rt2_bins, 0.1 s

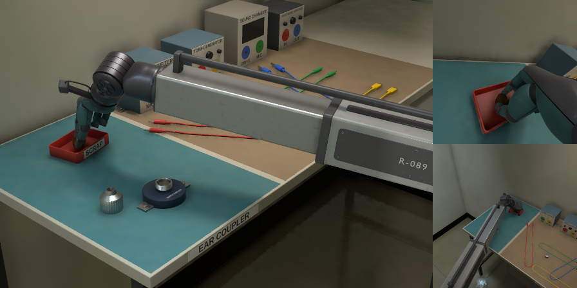R 948 -67 27, 27 18 -95, 56 -83 0, 2, tips 15 31 122, 16 64 123, 7 32 70, -8 29 65, -17 31 57. Base. Camera 214 1041 695, 31 -83 -47, -94 -35 0

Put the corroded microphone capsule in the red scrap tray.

0 128 128 128 128 128 128 255 128 128 128 128 128 128 128 128 128 128 128 128 128 128 128 128 128 128
